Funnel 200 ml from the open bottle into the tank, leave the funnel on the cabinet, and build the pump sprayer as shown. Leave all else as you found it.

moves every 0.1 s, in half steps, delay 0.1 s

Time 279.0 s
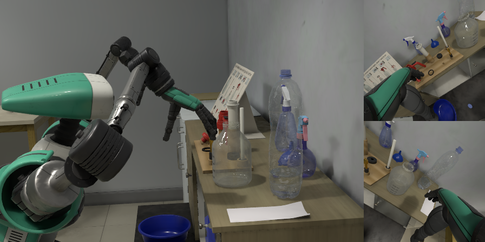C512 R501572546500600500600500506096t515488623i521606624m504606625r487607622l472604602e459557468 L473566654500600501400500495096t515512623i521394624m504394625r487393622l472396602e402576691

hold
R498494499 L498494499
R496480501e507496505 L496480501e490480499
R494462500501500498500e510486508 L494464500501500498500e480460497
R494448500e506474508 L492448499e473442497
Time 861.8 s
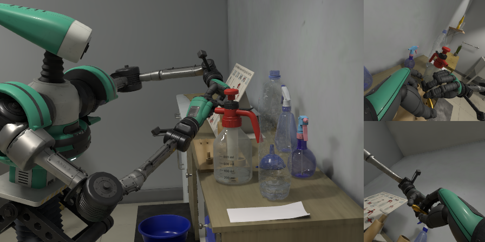C512 R519571631555524580513403520006t515537625i524558625m506558626r490540566l478539560e446600519 L522571632456561435417500556060t515503624i515401625m506455563r490457556l478458551e445552705

Rt500502499i500498500m500498499
Rt501510496i499497498m500494497r500500499l501500499
Rt502517494i498493497m499490496r500500497l501500497
Rt502522491i498490495m499488494
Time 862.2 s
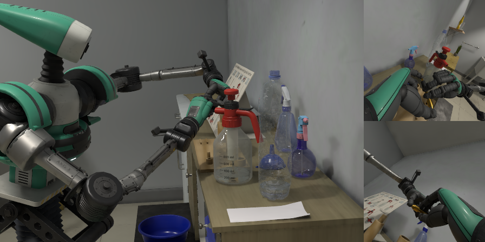C512 R519571631555524580513403520004t515537625i524556626m506557626r490540566l479539560e446600519 L522571632456561435417500556060t514503624i515401625m506455563r490457556l478458551e445552705

Ri498490496r500500497
Rt502520492r500500497l501500497
hold
Rr500500497
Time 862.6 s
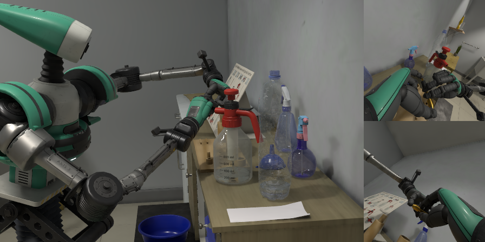C512 R519571631555524580513403520002t515539624i523556625m506556626r490540562l479539556e446600519 L522570632456561435417500556060t515503624i515401625m506455563r490457556l478458551e445552705

Rr500500497l500500498
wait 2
Rr500501498l500501498 Lt500493501i500506502
Lt499500500i500501500
Lt500501500i500499500
Rr499501499l500501499 Lt500502500i500499500
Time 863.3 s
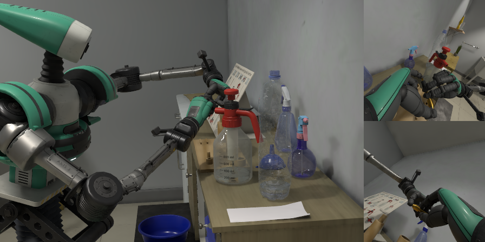C512 R519571631555524580513403520002t515539624i523556625m506556626r491541557l479540552e446600519 L522570632456561435417500556061t515503624i515400625m506455563r490457556l478458551e445552705

Lt500502500i500498500
Lt500503500i500498500
Ri499494498m500494497r500502499l500501500 Lt500507499i500496499m500501504r500502503l500500502
Lm500501506r500501503l500501503
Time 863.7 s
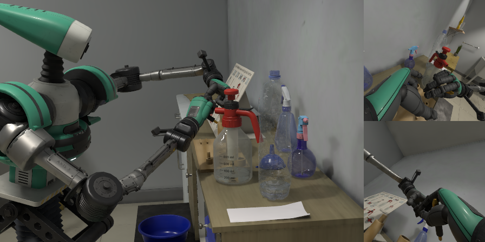C512 R519571631555524580513403520000t515545622i523553624m506551623r490541557l478541551e446600519 L522570632456561435417500556065t515506624i515397625m506455563r490457556l478458551e445552705

Lr500502506l501502506
Rm499494497 Lm500500506r500501503l501502505
Lm500500506r500503504l500500503
Lr500502503l500500502
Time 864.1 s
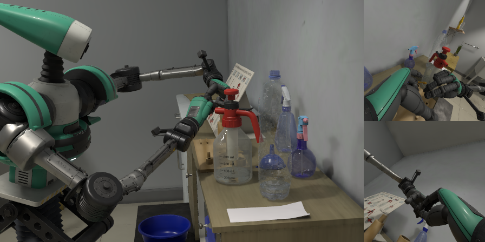C512 R519571631555524580514403520000t516546622i523553624m506551624r490543556l478542551e446600519 L522570632456561435417500556072t515512623i515394624m506456568r490459560l479460555e445552705

Rt501506498i499497499m500497499r500501498l500501498 Lm500500503r500501503l500500502
Rt500497501i500501500m501501501
Rm500501501r500500501l500499501 Lr500499502
Rr500498503l501498503 Ll500500501
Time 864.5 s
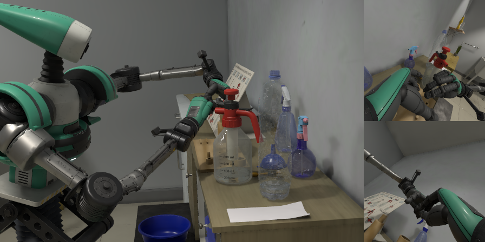C512 R519571631555524580514403520000t516545623i523554625m506551624r490544554l478543550e446600519 L522570632456561435417500556072t515512623i515394623m506456574r490461564l478461559e445552705

Rr500498504l501498504
Rt500501500r500499503l501499503
Rt501507498i499496499m500496498r500499503
Rt501514494i499493497m500493496r500500501
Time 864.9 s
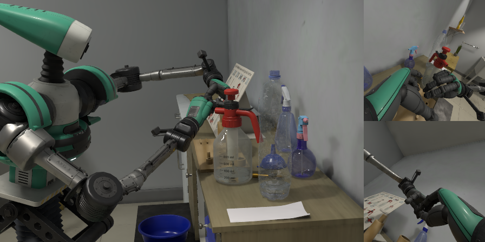C512 R519571631555524580514403520000t516543623i523554625m506552625r490542558l478540553e446600519 L522570632456561435417500556072t515512623i515394623m506456574r490460566l478461559e445552705

Rt501512495i499494498m500494497r500501498l500501498
Rt499502499i500498500m500499500r500501497
Rt499498501i500501501m500501501 L503494506
Rr499500500l501500500 L510484515
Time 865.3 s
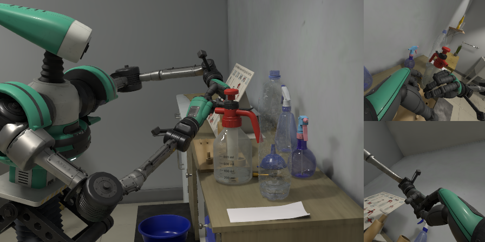C512 R519571631555524580513403520000t516545622i524554625m506551624r490542558l478541552e446600519 L522570632456561435417500556072t515512623i515394623m506456574r490460566l478460560e445552705

Ri500499500r500500502l501499502 L515476524
Rm500499500r500499502 L519472526
Rt499501500r500499502 L521466529
Rl500500501 L514476520
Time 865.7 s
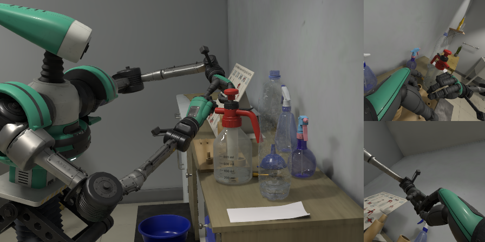C512 R519571631555524580513403520000t516543623i524554625m506552625r490542559l479540553e446600519 L525566636456561435417500556072t515512623i515394623m506456574r490460566l478460560e447553704

Rl500500501 L505488509
Rt499502499i499498499m500499499r500500501 L500498500
hold
hold
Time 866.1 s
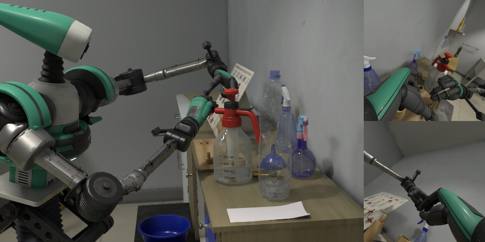C512 R519571631555524580514403520000t515543623i523553625m506551625r490541560l479540555e446600519 L527563639456561435417500556072t515512623i515394623m506456574r490460566l478460560e449555703

Li501500500m500500501
Li503500501m499499514
Li506500501m498488535
Li507500501m499458547
Li506500500m501445536
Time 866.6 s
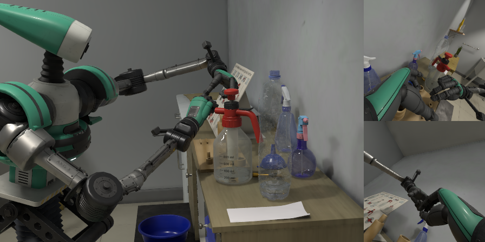C512 R519571631555524580513403520000t515543623i523553625m506551624r490541560l479540555e446600519 L527563639456561435417500556073t515512623i518394624m506456589r490460566l478460560e449555703

Lm502450517
Lm502472503
Lm500488500
Li500499499m500499499
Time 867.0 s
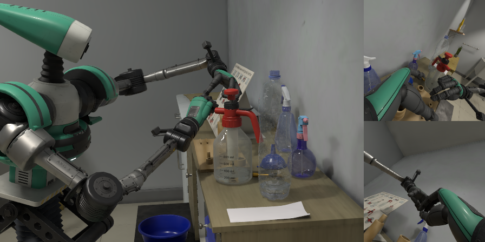C512 R519571631555524580513403520000t515543623i523553625m506551624r490541560l479540555e446600519 L527563639456561435417500556096t515512623i523398625m507396626r490460566l478460560e449555703

R492496487t499498500i500502500m500502500l500500501 L504500497501506494500t500494502i500504500m500508500
R478490469t499486502i501512502m501514502r500500502l500500502 L511504489504514486500t500489502i500509500m500512500
R476490467t499475501i503522501m500525501r500498504 L512504487504516486500t500489501m500512500
R486494480t500474501i500523500m500521500l500500502e480520496 Lt500488500m500512500
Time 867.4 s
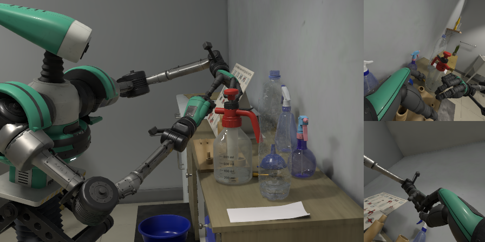C512 R517570628555524580514403520000t515541624i523556625m506554625r490541561l478540555e443602517 L528564638455564437420503560090t515508624i523404627m506402625r490460566l478460560e452557702

Rm500516500r500499503l500500502e489514507 Lt500491499i501505499m500512500
Rr500500502 Lt500490500i501509500m500512500
Rm500504500 Lt500489500i500510500m500512500
Rl500500501e495506507 Lt500488500i500510500m500512500
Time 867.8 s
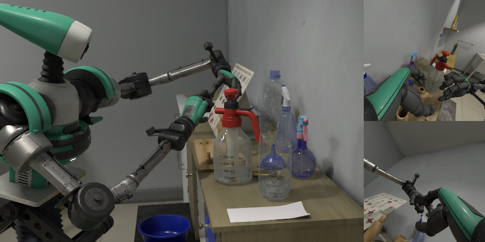C512 R516569626555524580513403520048t515515625i523579625m506578626r490540565l478540558e440606517 L529564638455566440423505563061t515493624i524414626m506419625r490460566l478460560e454558701

Lt500490500i500511500m500512500
Lt500490500i500512500m500505500
Rl501499501 L500500500t500490500i500512500m500505500
Re495506507 Lt500491500i500507500m500503500
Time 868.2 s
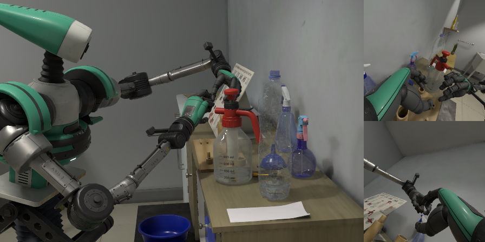C512 R516569626555524580514403520050t515515625i523579625m506579625r490540566l478540559e440606517 L529564638455566440423505563036t515480625i524428626m506430625r490460566l478460560e454558701

Lt500496500i500504500
Lt500500499i500502500
Lt500496499i500504499m500503499r500500499l501500499
Re495506505 Lt500499500i500501500m500501500r500500501l501500500
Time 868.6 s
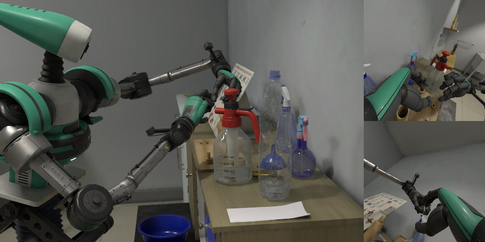C512 R516569626555524580513403520050t515515625i523579625m506579625r490540566l479539560e439607518 L529564638455566440423505563026t515474624i524433626m506433625r490460566l478460560e454558701

hold
Lm500499500r500500501
R490496481505502505500t500495500i500506500m500506500 L504500497501506494500i500499500m500499500
R474492447513506512500t500489500i500511500m500511500 L514504488504518484500
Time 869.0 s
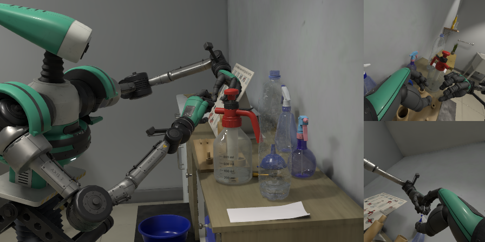C512 R516569626555524580513403520050t515515625i523579625m506579625r490540566l479539560e439608519 L529564638455566440423505563024t515473624i524434626m506434625r490460566l479460559e454558701

R467492424520510519500t500487500i500512500m500512500e445532457 L519506480507526479500
R469494420523512523500e438534464 L521508476507528477500
R475494422527512525500m500504500 L523508479505528474500
R478498429527512527500 L520508480505530474500
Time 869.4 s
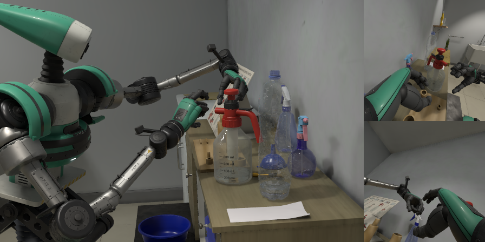C512 R510568611557521579528404505074t515502625i523591625m506591625r490540566l479539560e429613512 L533566634456575451437513576025t515473624i524434626m506434625r490460566l479460560e463563695

R484498436527512525500 L521508478507528475500
R485498438527512525500 L521510474507528475500
R489498440527512525500 L521510472505528474500
R495498443527512527500 L522512468505528474500
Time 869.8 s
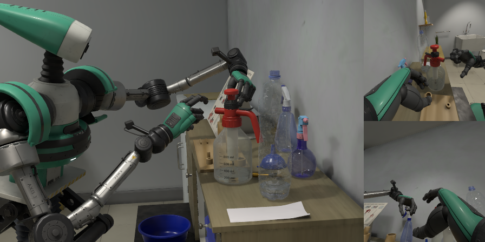C512 R507567597560518578546412485076t515501625i523592625m506592625r490540566l479539560e417619510 L538568630461584463457519588025t515473624i524434626m506434625r490460566l479460560e472565687

R498498447527512527500 L522514464507528475500
R500498452527512527500e473510507 L523514460507528475500
R503498454525512527500e479508510 L523514460507528475500
R505500456525512525500e482508516 L521514460507528475500
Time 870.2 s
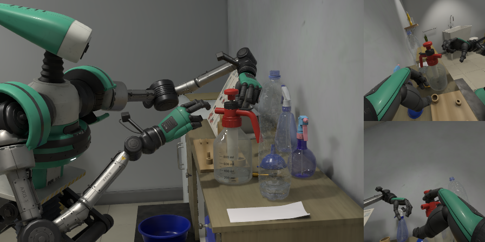C512 R507567586563515576560428465076t515501625i523592625m506592625r490540566l479539560e409623511 L543572623470592474479520596025t515473624i524434626m506434625r490460566l479460560e480565677

R507500461527510525500e485510522 L521514458505528474500
R508502465527510527500e492508519 L523514458505528474500
R508500465525512527500e501502506 L523516458505528474500
R508500467525512525500e508498501 L523518456507528475500
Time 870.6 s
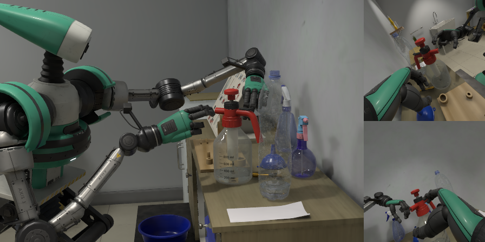C512 R509567578565514574569449449076t515501625i523592625m506592625r490540566l479539560e406624514 L549575615483597483503518598025t515473624i524434626m506434625r490460566l479460560e486563668

R508502467525512525500e513496493 L520526450507526477500
R508502469527512525500e517494496 L519536442505522478500
R508502469527512527500e519492490 L516544437502516484500
R506502470527510525500e521492494 L510552437501508492500
